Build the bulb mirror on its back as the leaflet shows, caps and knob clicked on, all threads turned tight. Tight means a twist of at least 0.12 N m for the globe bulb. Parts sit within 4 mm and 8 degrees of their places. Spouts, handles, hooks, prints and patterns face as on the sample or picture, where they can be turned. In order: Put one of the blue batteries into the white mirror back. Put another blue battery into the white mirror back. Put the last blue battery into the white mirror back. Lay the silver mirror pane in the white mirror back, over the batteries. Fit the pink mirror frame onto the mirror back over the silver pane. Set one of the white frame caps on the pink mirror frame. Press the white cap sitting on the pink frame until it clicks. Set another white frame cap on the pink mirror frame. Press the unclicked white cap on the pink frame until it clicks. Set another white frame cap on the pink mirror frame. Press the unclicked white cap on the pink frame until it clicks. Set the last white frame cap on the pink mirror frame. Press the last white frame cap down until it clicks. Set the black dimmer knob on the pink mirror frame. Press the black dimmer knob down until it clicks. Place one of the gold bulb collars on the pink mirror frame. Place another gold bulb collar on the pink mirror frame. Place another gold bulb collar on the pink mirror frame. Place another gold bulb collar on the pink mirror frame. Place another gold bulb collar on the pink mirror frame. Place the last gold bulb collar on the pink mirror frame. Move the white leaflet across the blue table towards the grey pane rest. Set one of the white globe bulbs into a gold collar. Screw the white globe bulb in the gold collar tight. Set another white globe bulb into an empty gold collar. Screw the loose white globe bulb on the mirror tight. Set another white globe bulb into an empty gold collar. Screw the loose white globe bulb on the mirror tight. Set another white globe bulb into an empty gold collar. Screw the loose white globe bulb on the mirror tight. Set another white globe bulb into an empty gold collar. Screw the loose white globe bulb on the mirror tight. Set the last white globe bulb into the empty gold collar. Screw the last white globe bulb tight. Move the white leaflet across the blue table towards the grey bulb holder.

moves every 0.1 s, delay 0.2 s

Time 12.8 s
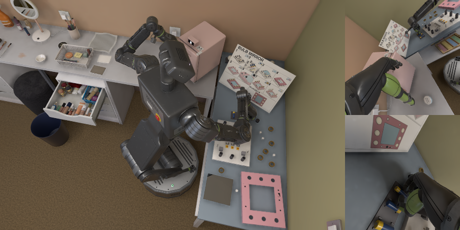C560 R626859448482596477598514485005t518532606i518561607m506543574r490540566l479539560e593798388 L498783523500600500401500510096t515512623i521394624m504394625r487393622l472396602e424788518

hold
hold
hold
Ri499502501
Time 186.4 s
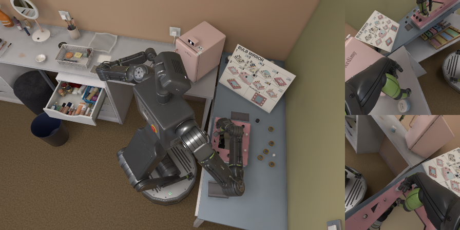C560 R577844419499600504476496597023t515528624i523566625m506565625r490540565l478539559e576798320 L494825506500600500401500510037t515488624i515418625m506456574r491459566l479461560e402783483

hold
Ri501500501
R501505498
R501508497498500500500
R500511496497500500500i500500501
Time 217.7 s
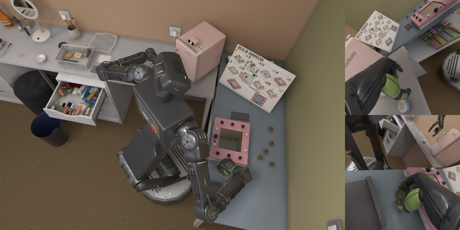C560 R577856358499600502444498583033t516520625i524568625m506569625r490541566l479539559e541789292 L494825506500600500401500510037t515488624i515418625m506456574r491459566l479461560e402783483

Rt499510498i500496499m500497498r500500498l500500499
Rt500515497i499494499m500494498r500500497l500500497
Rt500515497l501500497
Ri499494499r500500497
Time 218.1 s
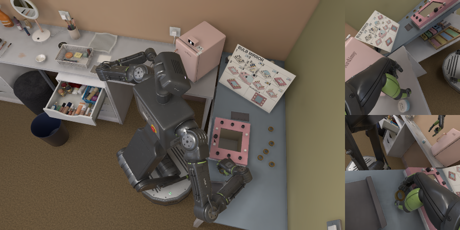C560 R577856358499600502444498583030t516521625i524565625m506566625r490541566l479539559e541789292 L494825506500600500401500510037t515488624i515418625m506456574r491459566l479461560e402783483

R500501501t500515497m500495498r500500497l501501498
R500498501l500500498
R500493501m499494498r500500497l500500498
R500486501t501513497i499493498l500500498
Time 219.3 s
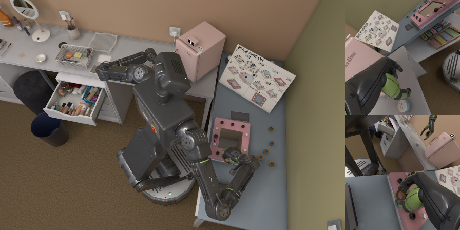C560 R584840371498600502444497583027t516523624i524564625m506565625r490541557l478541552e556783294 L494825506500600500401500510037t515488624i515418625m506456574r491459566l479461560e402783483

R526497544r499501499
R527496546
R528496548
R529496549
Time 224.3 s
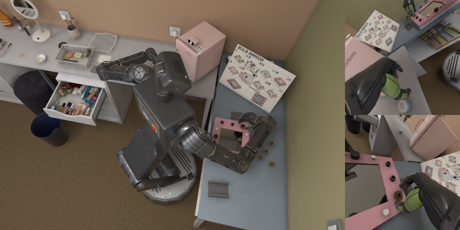C560 R615842427497600502445497584042t515519625i524575625m506576625r490541564l479539559e587801349 L494825507500600500401500510037t515488624i515418625m506456574r491459566l479461560e402783483

R518505452501508500500
R519507452501508500500
R518507452500508500500
R517507453500508499500
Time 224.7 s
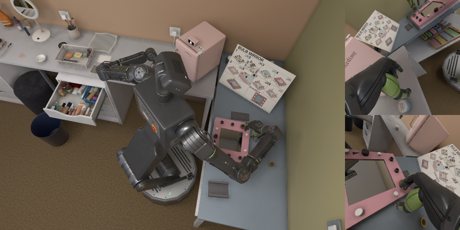C560 R623840409498600503456497590042t515519625i524575625m506576625r490540566l479539559e585799336 L494825507500600500401500510037t515488624i515418625m506456574r491459566l479461560e402783483

R518507453500508499500
R517507455499508500500
R515507460499507500500
R512508468500505500500
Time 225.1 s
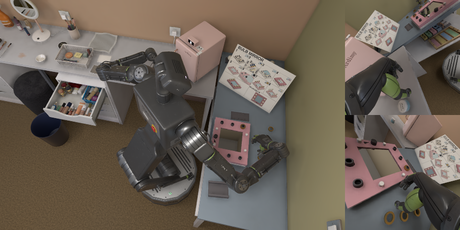C560 R631843388499600504467496594042t515519625i524575625m506576625r490540566l479539559e581796324 L494825506500600500401500510037t515488624i515418625m506456574r491459566l479461560e402783483

R507509481500504500500
R502510493
R500507499
hold
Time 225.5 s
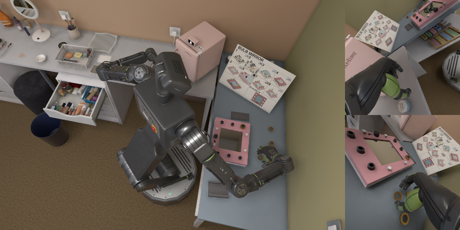C560 R637847375499600504476496597042t515519625i524575625m506576625r490540566l479539559e580794320 L494825506500600500401500510037t515488624i515418625m506456574r491459566l479461560e402783483

R500500501
hold
hold
hold
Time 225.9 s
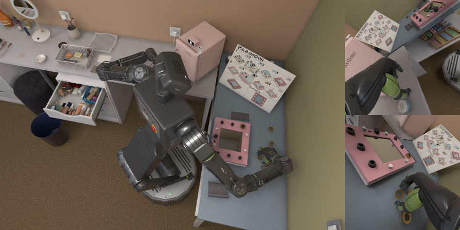C560 R637849374499600503476497597042t515519625i524575625m506576625r490540566l479539559e579795320 L494825506500600500401500510037t515488624i515418625m506456574r491459566l479461560e402783483

hold
hold
R499499501
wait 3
R502502505
R504505510
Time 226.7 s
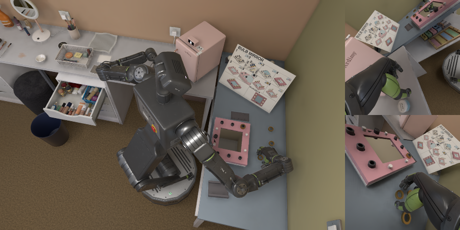C560 R637849375499600503476497597042t515519625i524575625m506576625r490540566l479539559e579795320 L494825506500600500401500510037t515488624i515418625m506456574r491459566l479461560e402783483

R504509511
R504512507
R502513504
R500511501
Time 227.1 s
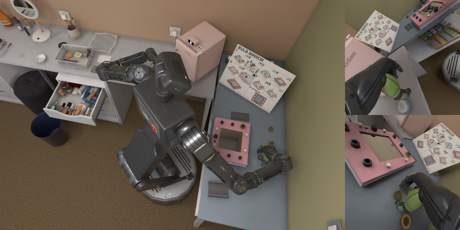C560 R638852378499600503476497597042t515519625i524575625m506576625r490540566l479539559e581796324 L494825506500600500401500510037t515488624i515418625m506456574r491459566l479461560e402783483

R499506500
hold
hold
hold
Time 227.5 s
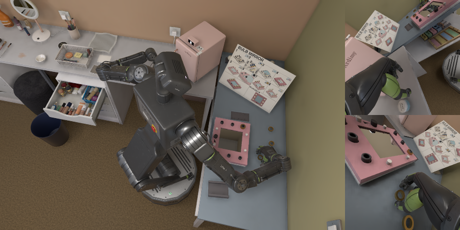C560 R638856379499600503476497597042t515519625i524575625m506576625r490540566l479539559e581798326 L494825506500600500401500510037t515488624i515418625m506456574r491459566l479461560e402783483

hold
R500500499
hold
Rt499499500
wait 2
Rt500505500i500495500m500490500
hold
Ri500495500m500495500
Rt500505500i500495500m500497500
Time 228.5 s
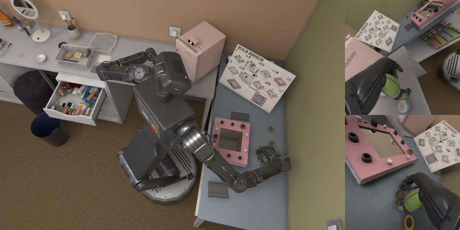C560 R638856379499600503476497597040t515520624i524574625m506573625r490540566l479539559e581798326 L494825506500600500401500510037t515488624i515418625m506456574r491459566l479461560e402783483

Rt500505500i500495500
Rt500502500m500499500
Rt500505499i500499500m500498499
Rt501510497i499497499m500495498r500500497l500500498
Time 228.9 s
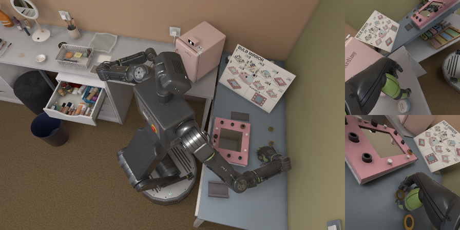C560 R638856378499600503476497597029t515523625i524568626m506567626r490540566l479539559e581798326 L494825506500600500401500510037t515488624i515418625m506456574r491459566l479461560e402783483

Rt501514496i499495498m500494497
Rr500500497l501500497
Ri499494499m500493498r500500497
R500498500l501501498
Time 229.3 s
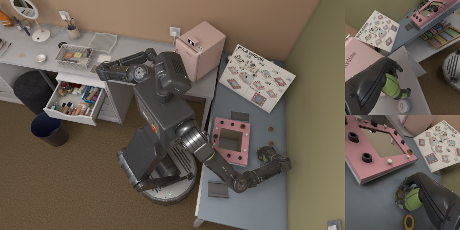C560 R638856379499600503476497597027t515525624i524567625m506567625r490540564l479539558e581798326 L494825506500600500401500510037t515488624i515418625m506456574r491459566l479461560e402783483

R500494500r500500497l500500498
R500488500500501500500
R495483499500505500500r500501497l500500498
R488478499500510500500
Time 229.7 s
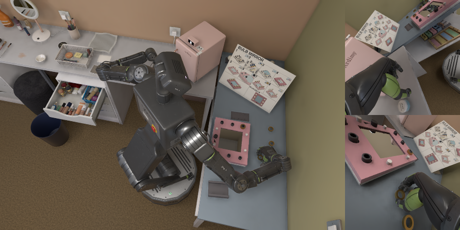C560 R638855379499600503476497597027t516525624i523567626m506566625r490540561l479540555e581798326 L494825506500600500401500510037t515488624i515418625m506456574r491459566l479461560e402783483

R479477497500515500500r500501498l500501498
R470481496500518500500
R465485496500519500500t500512497r500501498l500501498
R462486496500519500500
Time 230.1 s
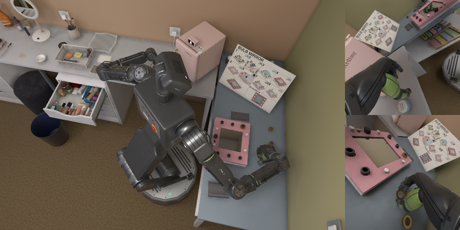C560 R634847378500600503490497599027t516525624i523567626m506566625r490541558l478540553e575795316 L495825506500600500401500510037t515488624i515418625m506456574r491459566l479461560e402783483

R462487497500518500500
R462489497500519500500r500502499l500501500
R464491497500519501500
R467495497500518501500
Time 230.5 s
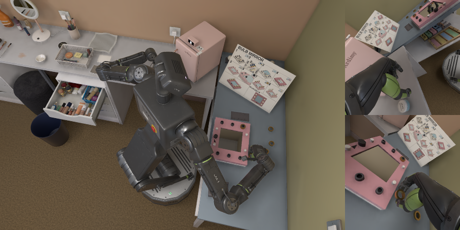C560 R618841376502600503518497598027t515525624i523567626m506566625r490542556l478541551e562787299 L494825506500600500401500510037t515488624i515418625m506456574r491459566l479461560e402783483

R476501498500514501500
R489508499500508501500
R498510500
hold
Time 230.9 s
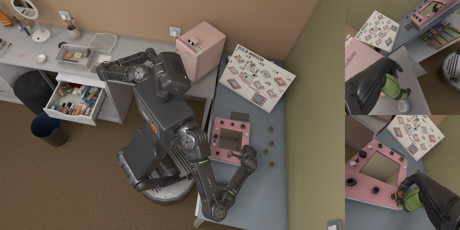C560 R605839374502600503542496591027t515525624i523567626m506566625r490543556l478542551e548786292 L494825506500600500401500510037t515488624i515418625m506456574r491459566l479461560e402783483

R501502500
R500501500500500500500
hold
hold
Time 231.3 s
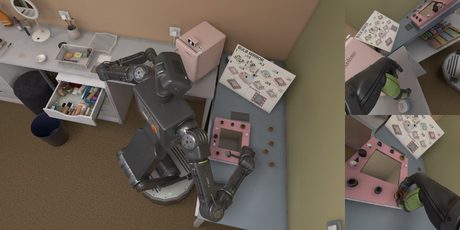C560 R604841374502600503544497590027t515525624i523567626m506566625r490543556l478542551e547787293 L494825506500600500401500510037t515488624i515418625m506456574r491459566l479461560e402783483

Rt499512498
hold
hold
hold
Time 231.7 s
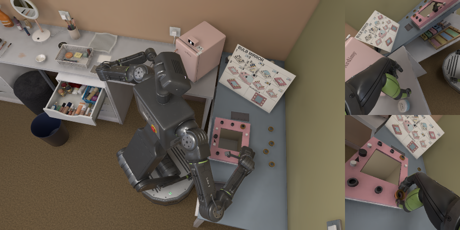C560 R604841374502600503544496590027t515525624i523567626m506566625r490543556l478542551e547787293 L494825506500600500401500510037t515488624i515418625m506456574r491459566l479461560e402783483

R501499501
hold
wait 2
R502502502
R502504503
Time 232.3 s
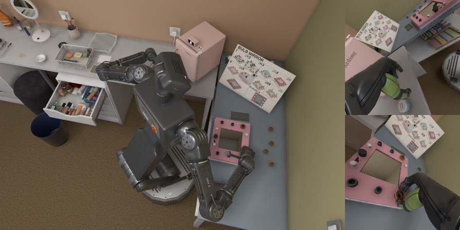C560 R604841374502600503544496590027t514525624i523566626m506566625r490543556l478542551e547787293 L494825506500600500401500510037t515488624i515418625m506456574r491459566l479461560e402783483

R502506502
R501507501
R500507501
R500507501
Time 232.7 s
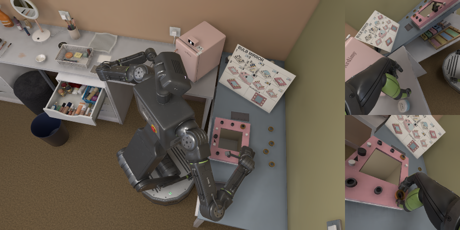C560 R604843375502600503544497590027t514525624i523566626m506566625r490543556l478542551e547788293 L494825506500600500401500510037t515488624i515418625m506456574r491459566l479461560e402783483

hold
R501501500
Rt502512497i500495498
hold
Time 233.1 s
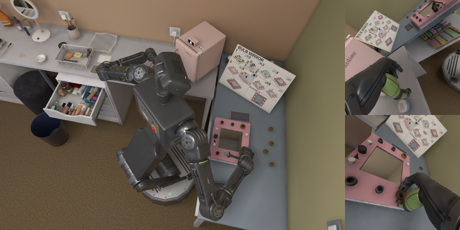C560 R604846375502600503544497590027t514525624i523566625m506566625r490543556l478542551e547789294 L494825506500600500401500510037t515488624i515418625m506456574r491459566l479461560e402783483

Rt501509498i500496499m500495498
Rt500503499i499499500m500498499
R500499501t499499500i499501500m500501500
Rt499497500i499503500m500503500
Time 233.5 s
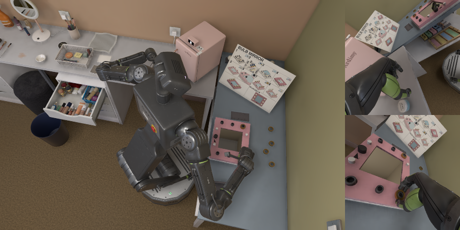C560 R604846375502600503544496590027t515524624i524566625m506566625r490543556l478542551e547789294 L494825506500600500401500510037t515488624i515418625m506456574r491459566l479461560e402783483

Rt499495500i500505500m500505500
R501499500t500493500i500508500m500509500r500498504l501498502
Rt500497500m500506500l500499503
Rt501499500i500503500r500498507l501498505
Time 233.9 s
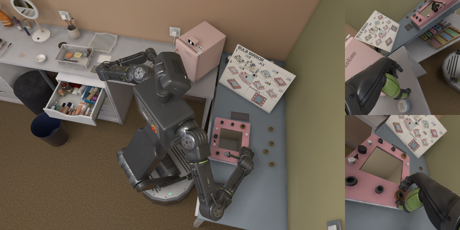C560 R604846375502600503544496590036t514520624i523571625m506570625r490543556l478542551e547789294 L494825506500600500401500510037t515488624i515418625m506456574r491459566l479461560e402783483

Rr500500504
Rr500500504l500500502
R500498501l500500502
R501494501t500501500r500500502
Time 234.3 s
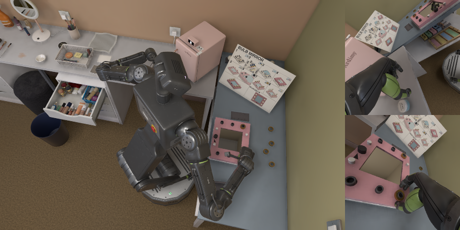C560 R604846375502600503544496590043t515518624i523575625m506575625r490541562l479539556e547789294 L494825506500600500401500510037t515488624i515418625m506456574r491459566l479461560e402783483

R502489501r500500502
R509484502l500500502
R518484505r500499501
R532492510
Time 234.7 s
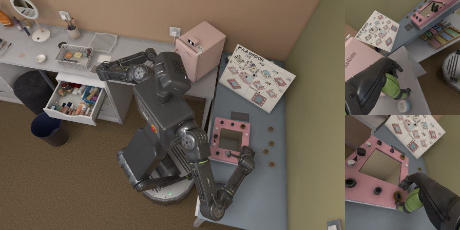C560 R605842375502600503544496590042t515518624i523575625m506575625r490541565l478539558e548788294 L494825506500600500401500510037t515488624i515418625m506456574r491459566l479461560e402783483

R542502513
R547507514l501500500
R546509514
R544509514
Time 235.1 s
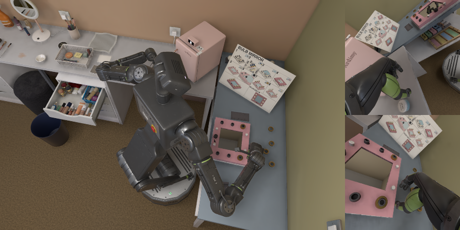C560 R620840380501600503544497590042t515519624i523575625m506575625r490540566l478539560e560787298 L494825506500600500401500510037t515488624i515418625m506456574r491459566l479461560e402783483

R543508513
R538508512
R530508510
R518508506
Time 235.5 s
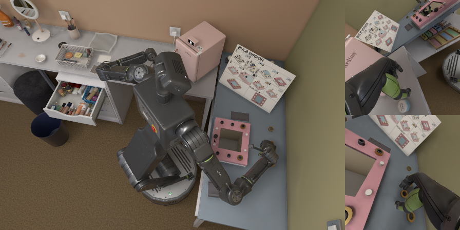C560 R636844385501600503545497589042t515519624i523575625m506575625r490540566l479539559e571794311 L494825506500600500401500510037t515488624i515418625m506456574r491459566l479461560e402783483

R507508502
R500506500
hold
hold
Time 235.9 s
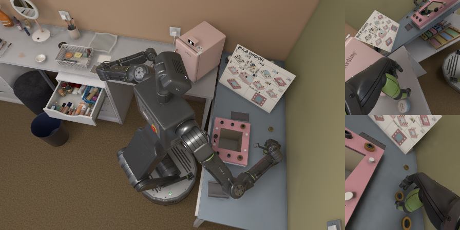C560 R645848388501600503545497589042t515519624i523575625m506575625r490540566l479539559e576798320 L494825506500600500401500510037t515488624i515418625m506456574r491459566l479461560e402783483

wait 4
R500499499
hold
hold
hold
R505502500
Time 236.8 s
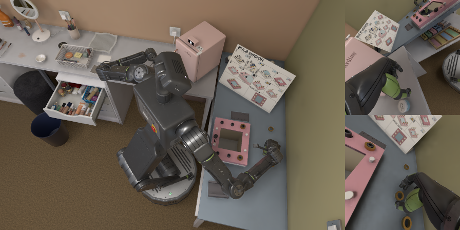C560 R645849388502600503545497589042t515519624i523575625m506575625r490540566l479539559e576798319 L494825506500600500401500510037t515488624i515418625m506456574r491459566l479461560e402783483

R509505501
R509510502
R507513502
R504512501
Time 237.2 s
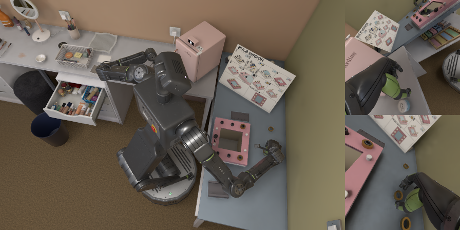C560 R647850388502600503545497589042t515519624i523575625m506575625r490540566l479539559e576799321 L494825506500600500401500510037t515488624i515418625m506456574r491459566l479461560e402783483

R501510500
R500506499
hold
hold
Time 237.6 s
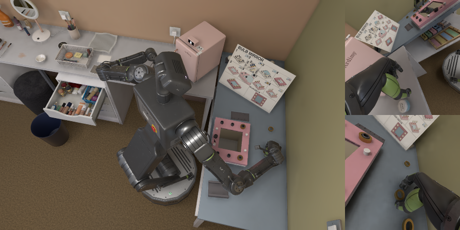C560 R649855388501600503545497589042t515519624i523575625m506575625r490540566l479539559e577801324 L494825506500600500401500510037t515488624i515418625m506456574r491459566l479461560e402783483

Rt500505500i500496500m500495500
hold
Rt500505500i500495500m500495500
Rt500504500i500496500m500495500
Rt500504500i500496500m500495500
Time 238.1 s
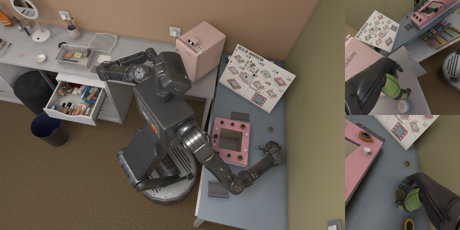C560 R649856388502600503545497589035t515522624i523572625m506571625r490540566l479539559e577801325 L494825506500600500401500510037t515488624i515418625m506456574r491459566l479461560e402783483

Rt500504500i500496500
Rt500504499i500499500m500499499
Rt501510497i500497499m500497498r500500497l500500498
Rt501513497i499496499m500495498
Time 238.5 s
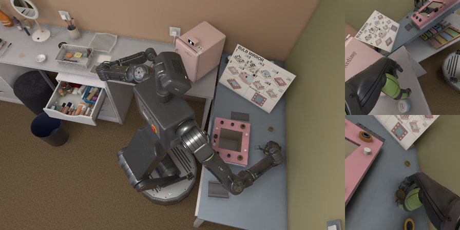C560 R649856388502600503545497589029t515524625i523568625m506567626r490540566l479539559e577801325 L494825506500600500401500510037t515488624i515418625m506456574r491459566l479461560e402783483

R500498500i499495498r500500497l500500497
R500496500i499493498m500493498r500500497
R500492500l501501498
R499486501t500512497r500500497l501501498
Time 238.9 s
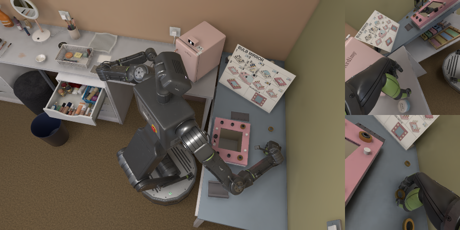C560 R649855388502600503545497589027t515526624i523568625m506567625r491540563l479540557e577801325 L494825506500600500401500510037t515488624i515418625m506456574r491459566l479461560e402783483

R495476504m500494498l500501498
R490468509r499500497l500500498
R479469518
R469476527t501512497r500501498l500500498
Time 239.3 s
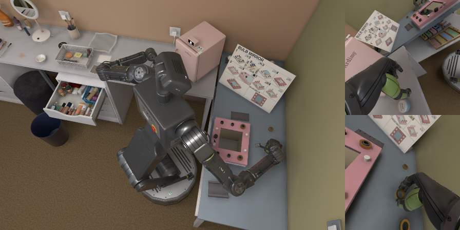C560 R648848390502600503545496589027t515526624i523567625m506567625r491540560l479541554e577799323 L494825506500600500401500510037t515488624i515418625m506456574r491459566l479461560e402783483

R464486532
R462492534
R461495535r499501499l500501499e493515510
R461496535
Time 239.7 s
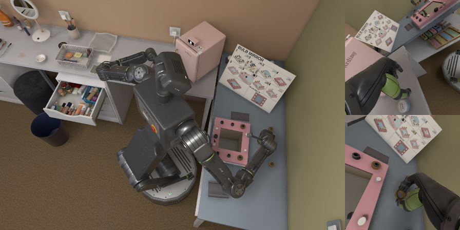C560 R634839401502600503545497589026t515526624i523567625m506567625r490541557l479541552e576798320 L494825506500600500401500510037t515488624i515418625m506456574r491459566l479461560e402783483

R461496535
R462496534r500502499
R463496534
R464497532
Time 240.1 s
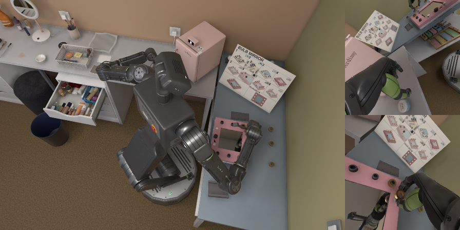C560 R617838416502600503545497589026t515526624i523567625m506567625r490542557l478542551e573804325 L494825507500600500401500510037t515488624i515418625m506456574r491459566l479461560e402783483

R468500528
R474504523
R485508513
R495510503
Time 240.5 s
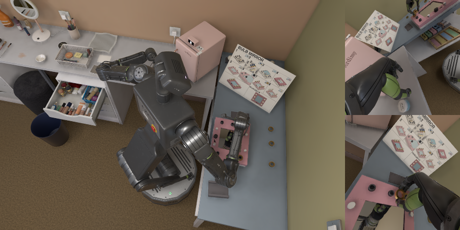C560 R603837428502600503545496589026t515526624i523567625m506567625r490543556l478542551e571811335 L494825507500600500401500510037t515488624i515418625m506456574r491459566l479461560e402783483

R500508499
hold
hold
hold
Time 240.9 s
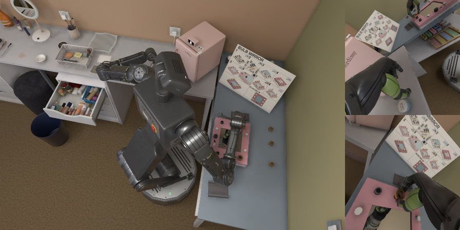C560 R599841431502600503545497589026t515526624i523567625m506567625r490543556l478542551e569814337 L494825507500600500401500510037t515488624i515418625m506456574r491459566l479461560e402783483

hold
R501503498
R501507498
R501508498
R501509499
R500508499
